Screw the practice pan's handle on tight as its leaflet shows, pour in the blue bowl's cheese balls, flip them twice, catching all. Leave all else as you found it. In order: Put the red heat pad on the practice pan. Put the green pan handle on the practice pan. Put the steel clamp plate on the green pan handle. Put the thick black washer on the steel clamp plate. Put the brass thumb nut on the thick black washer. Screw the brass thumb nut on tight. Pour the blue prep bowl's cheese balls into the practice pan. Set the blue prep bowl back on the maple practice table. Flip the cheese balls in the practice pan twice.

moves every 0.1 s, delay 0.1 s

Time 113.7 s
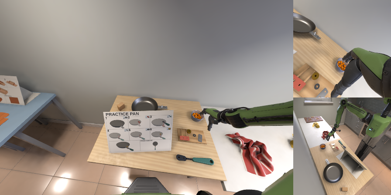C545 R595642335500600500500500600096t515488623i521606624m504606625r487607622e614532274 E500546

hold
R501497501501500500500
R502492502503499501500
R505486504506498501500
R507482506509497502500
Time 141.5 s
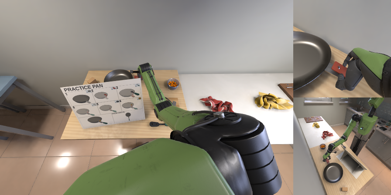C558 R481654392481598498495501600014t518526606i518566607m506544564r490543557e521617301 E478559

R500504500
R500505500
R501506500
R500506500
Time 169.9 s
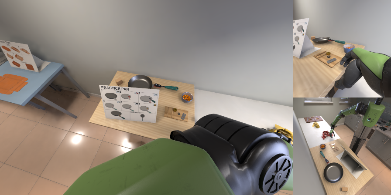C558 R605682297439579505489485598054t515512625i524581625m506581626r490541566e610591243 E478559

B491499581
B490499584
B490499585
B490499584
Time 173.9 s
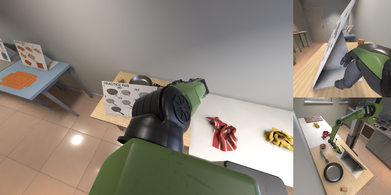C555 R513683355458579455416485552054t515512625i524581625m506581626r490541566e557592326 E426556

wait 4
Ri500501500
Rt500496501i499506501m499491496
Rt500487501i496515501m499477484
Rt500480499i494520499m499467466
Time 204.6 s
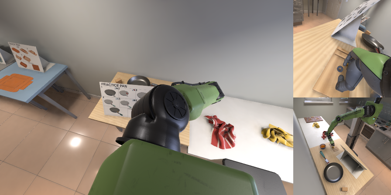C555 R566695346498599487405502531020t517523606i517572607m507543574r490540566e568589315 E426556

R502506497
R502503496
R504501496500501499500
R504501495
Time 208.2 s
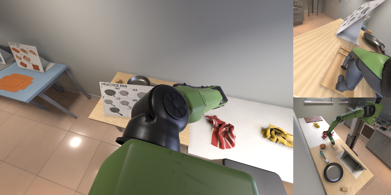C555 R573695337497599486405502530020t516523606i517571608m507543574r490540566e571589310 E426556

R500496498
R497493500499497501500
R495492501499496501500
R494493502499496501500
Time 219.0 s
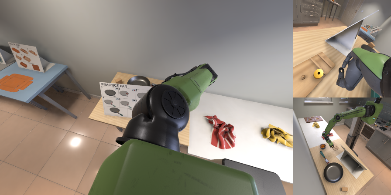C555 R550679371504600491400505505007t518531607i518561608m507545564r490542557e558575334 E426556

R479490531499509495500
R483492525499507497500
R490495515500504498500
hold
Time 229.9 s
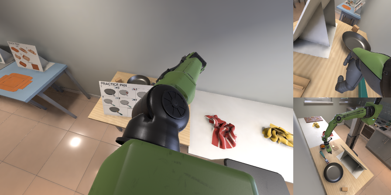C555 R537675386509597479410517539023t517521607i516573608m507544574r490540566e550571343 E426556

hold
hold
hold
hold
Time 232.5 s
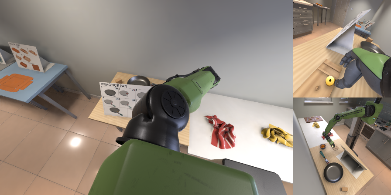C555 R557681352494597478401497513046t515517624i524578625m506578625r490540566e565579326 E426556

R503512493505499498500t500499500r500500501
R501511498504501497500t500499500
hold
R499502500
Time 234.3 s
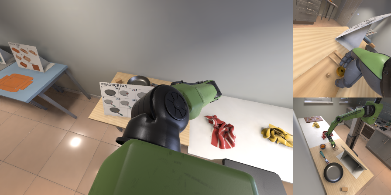C555 R560693350494600501400494505046t515516624i524577625m506578625r490540566e567588318 E426556

Ri500500501
hold
Rt500504500i500497501m500496500
Rt500505500i500495500
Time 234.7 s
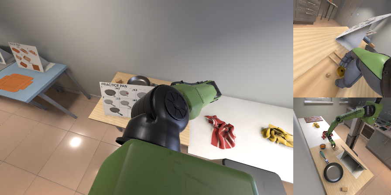C555 R560693350494600501400494505046t515516624i524577625m506578625r490540566e567588318 E426556

R500501501t500505500i500495500m500495500
Rt500504500i500494500m500496500
Rt500504500m500496500
Rt500504500i499494500m500496500
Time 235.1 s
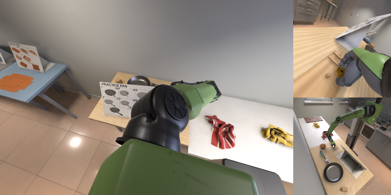C555 R559693350493600501400493505036t515522624i524575626m506571625r490540566e567588318 E426556

Rt500504500i499493499m500496500
Rt500504500i500492499m500495500
Rt500504500m500495500
Rt500499500i500494500m500501500
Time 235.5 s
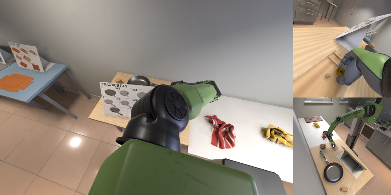C555 R559693350493600501400493505029t515526625i524570625m506568625r490540566e567588318 E426556

Rt500499500i499495500
Rt500504499i499499500m500498500r500500499
Rt500510498i499496499m500495499r500500498
Rt501515496i499494498m500493498r500500497
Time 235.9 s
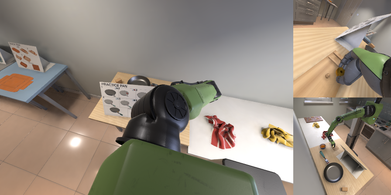C555 R560693350493600501400493505027t515527624i524569626m506568625r490540566e567588318 E426556

Rt501514496i499492498m500492497r500500497
Rr500500497
R501500500i499492498r500500497
R501498500499500499500r500500497
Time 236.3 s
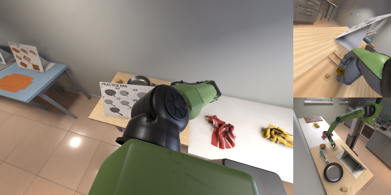C555 R560693350494600501400494505025t516528624i524568625m507568625r490540562e567588318 E426556

R501496500498499500500r500500497
R500494500
R500492500498498501500r500501497
R500490500497498501500
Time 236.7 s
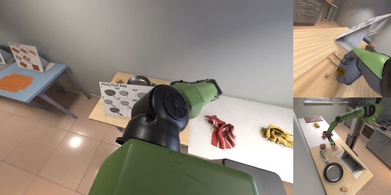C555 R560691350493600498400493504024t515528624i524568625m507568625r490541559e567586319 E426556

R500488500496498501500
R500486501496497501500r500501499
R500485501496497502500
R500486500496498502500
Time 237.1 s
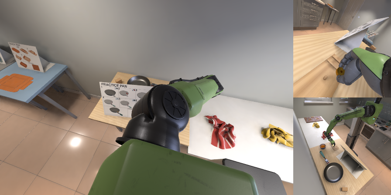C555 R560685350492599492400492500024t515528624i524568625m507568625r490542557e567582321 E426556

R500491500497499502500r500501499
hold
R500499499
hold
R500500500
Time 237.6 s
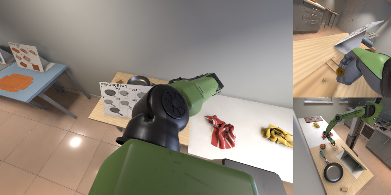C555 R560683350490599490401490500024t515528624i524568625m507568625r490543556e567582322 E426556

R497499504500500499500
R495498508499501499500
R492497514498503498500
R489498519498505498500
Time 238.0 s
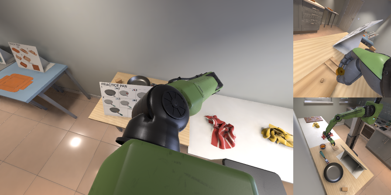C555 R558682353491599488400491502024t515528624i524568625m507568625r490543556e566581324 E426556

R485496526498507497500
R481495532497508496500
R476493540498511495500
R473492545498513495500
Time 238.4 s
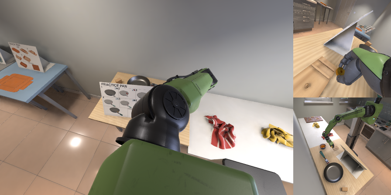C555 R549680369496599485401498516024t515528624i524568625m507568625r490543556e560580330 E426556

R472491548499515495500
R472490547501515496500
R473490547502516497500
R473490546503517497500
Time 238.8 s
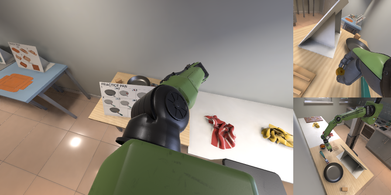C555 R539676386498599486406503535024t515528624i524568625m507568625r490543556e553578338 E426556

R473490546504518498500
R472489546505519499500
R473490546506521499500
R473491544508522500500
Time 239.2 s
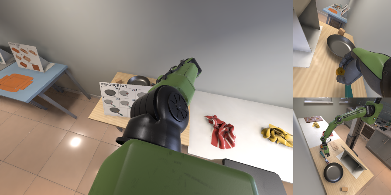C555 R527672405497600492420502559024t515528624i524568625m507568625r490543556e546576343 E426556

R477495538508522501500
R482500530508520502500
R489505518507516501500
R494508509505512501500
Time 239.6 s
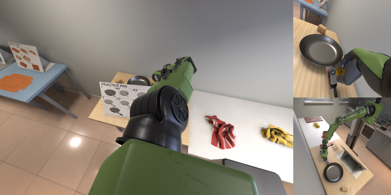C555 R520672418495600505441493581024t515528624i524568625m507568625r490543556e543577344 E426556

R497509504504507501500
R499509501504503501500
R500506500
R500502499
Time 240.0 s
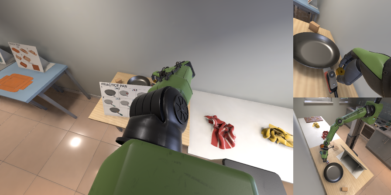C555 R519675419494599509445490583024t515528624i524568625m507568625r490543556e543582342 E426556

hold
hold
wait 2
R499500498
R497501496499499500500
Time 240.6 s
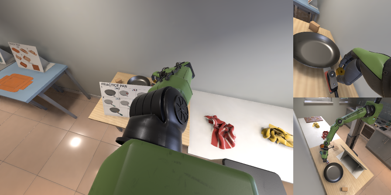C555 R519675419494599509445490583024t515528624i524568625m507568625r490543556e543582342 E426556

R495501494499498500500
R495501494499497499500
R496501495500497500500
R497502495500498500500
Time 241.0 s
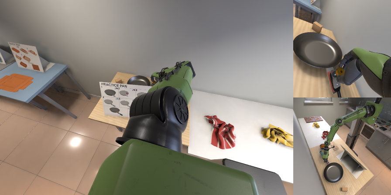C555 R517676417495600507442491581024t515528624i524568625m507568625r490543556e543581342 E426556

R497502495
R498502497
R499502498
R500503499500501500500
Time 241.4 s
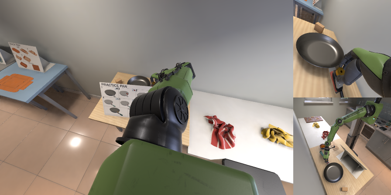C555 R516677416494600507441491580024t515528624i524568625m507568625r490543556e544582342 E426556

R499503500500502500500
R500503500500503500500
R500503500500503500500
R500503500500502500500
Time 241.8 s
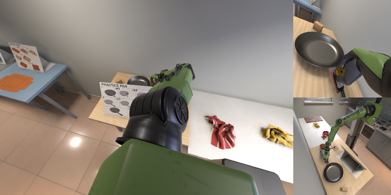C555 R516679416495600508445490583024t515528624i524568625m507568625r490543556e544583341 E426556

R500503499500501500500
hold
R500500500
hold
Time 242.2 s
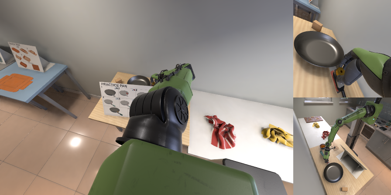C555 R516679416495600508445490583024t515528624i524567625m507567625r490543556e544583341 E426556

Rt500513497i499495499
R500501499
R500503499501501500500t499512497
R500504499501503500500t500511497
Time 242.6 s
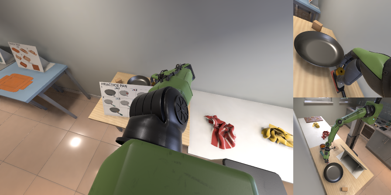C555 R516679416495599508445490583024t515528624i524568625m507568625r490543556e544584341 E426556

R500504500500506500500
R500502500500509500500m499493498
R499501500500512500500
R499500500500514500500
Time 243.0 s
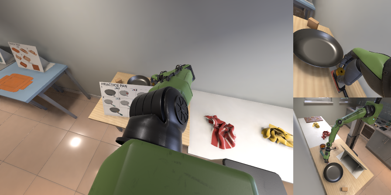C555 R516680416496600509456490589025t514528624i524567625m506568625r490543556e544584341 E426556

R499501499500514501500
R500501499501514502500
R500500500501514502500
R500499499501514503500
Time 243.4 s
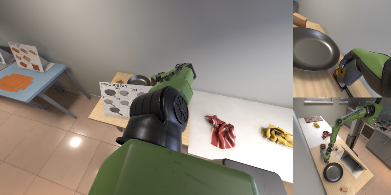C555 R516680416495599510477489597025t513528624i524567625m506568625r490543556e545582341 E426556

R500499499501514504500t503511498i500496500
R501499499501513504500
R501499500501512504500
R501499500501508503500
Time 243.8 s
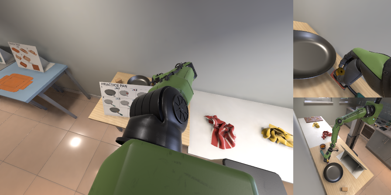C555 R516680415492599512494487599025t515528624i525568626m506568625r490543556e545581341 E426556

hold
Ri498495498
R500500500
hold
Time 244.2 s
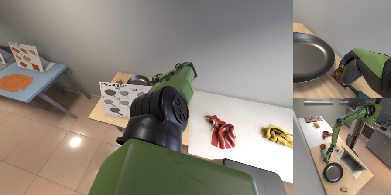C555 R516680415491599513497487599025t515528624i524568625m506568625r490543556e545581341 E426556

hold
hold
Rt500505499i500497499m500497499
Rt499500500i500499500m500500501
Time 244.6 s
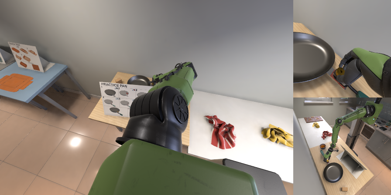C555 R516680415491599513497487599025t515528624i524568625m506568625r490543556e545581341 E426556

Rt500498500i500502500m500502500
Rt500497500i500503500m500503500
Rt500496500i500504500m500504499
Rt500492500i500508500m500507500r500499502
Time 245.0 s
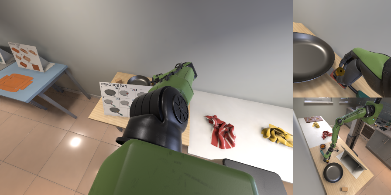C555 R516680415492599513497487599033t515524624i524572626m506572625r490543556e545581341 E426556

Rt500492500i500506500m500506500r500498506
Rr500497507
Rr500498506
Rr500500505
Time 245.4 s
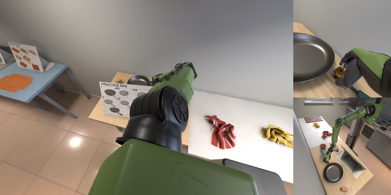C555 R516680415492599513497487599045t515517624i524577626m506577625r490540563e545582341 E426556

Rt500499500r500500503
hold
R500497500r500500501
R500492500
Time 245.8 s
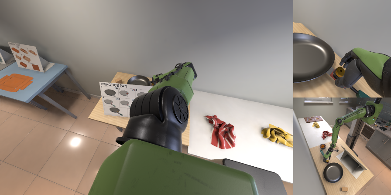C555 R516679415492599513497487599045t515516624i524577626m506577625r490540566e545581341 E426556

R500487500499501499500
R500483499
R499482502499495496500
R498483508498485490500
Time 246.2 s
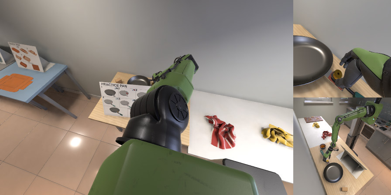C555 R516673416494599512495488599045t515516624i524577626m506577625r490540566e543571346 E426556

R498484513499478486500
R498484517500475485500
R498483519501474486500
R499482519501473486500
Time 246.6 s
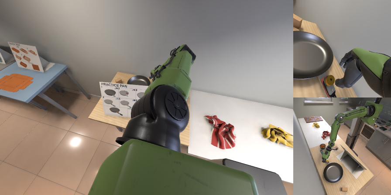C555 R516667422510599512460493592046t515516624i524577626m506577625r490540566e538565350 E426556

R500482518502473486500
R500482518503474487500
R500481518504474488500
R501480518505474488500
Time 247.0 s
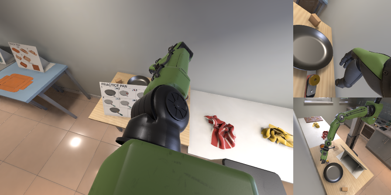C555 R517658431523594524425501566046t515516624i524577626m506577625r490540566e535564352 E426556

R501481515505476489500
R501484512504480491500
R501489507503486494500
hold
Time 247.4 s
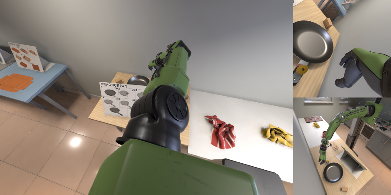C555 R517652436526590535412508546046t515516624i524577626m506577625r490540566e533563353 E426556

hold
hold
R500501499
R500507500e501507500
R500515500e500515500
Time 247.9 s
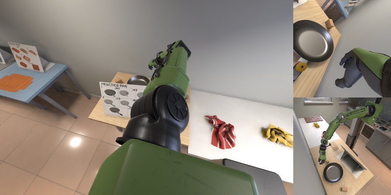C555 R517652436526590536411508545046t515516624i524577626m506577625r490540566e533562353 E426556

R500523500e501522500
R500527501e502526499
R500530501e503527498
R500527501e502526499
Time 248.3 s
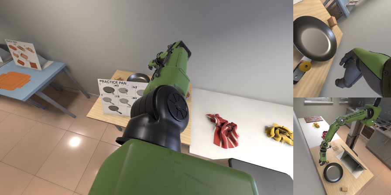C555 R517654436526589537411507546046t515516624i524577626m506577625r490540566e534563352 E426556

R499524501e500524500
R499523502e500523500
R499525502e500524500
R500523502e500522500
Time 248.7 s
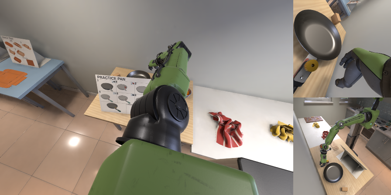C555 R517653436526589537411507546046t515516624i524577626m506577625r490540566e534564352 E426556

R500517501e497518502
R500508501
hold
hold
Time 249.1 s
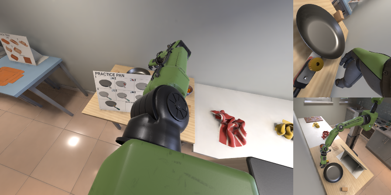C555 R517652436526590536411508546046t515516624i524577626m506577625r490540566e533563352 E426556

hold
hold
R500501499500497500500t500501500i500499500
R499500498499494499500m501500500
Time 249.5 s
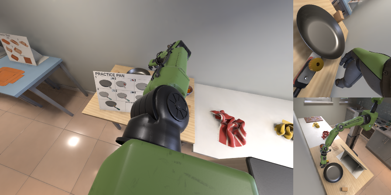C555 R517652436525590536410508543045t515517624i524577626m506577625r490540566e534563352 E426556

R499498495497490499500
R499496492496487499500
R500495487494482499500
R500493482493478499500
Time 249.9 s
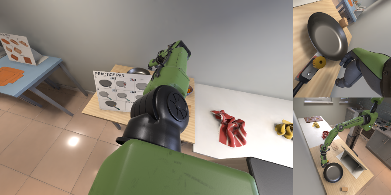C555 R516651433520591535404511526044t515517624i524577626m507577625r490540566e533563352 E426556

R499491480493475499500
R499490479494474499500
R500490478495474500500
R500490478496474501500
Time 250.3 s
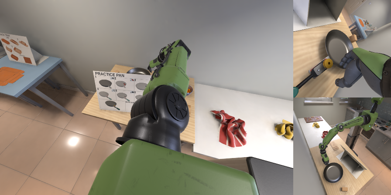C555 R516647425509594533401513489044t515517624i524577626m507577625r490540566e533562353 E426556

R501492479498475502500
R501494481500477502500
R501499485501482502500
R500503489502487502500
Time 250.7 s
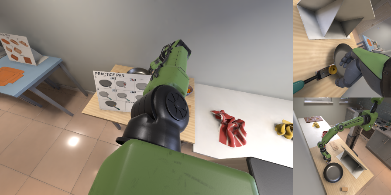C555 R516645417494594533411510456044t515517624i524577626m507577625r490540566e533562353 E426556

R500507494503493501500
R500508497503498500500
R500506499
hold
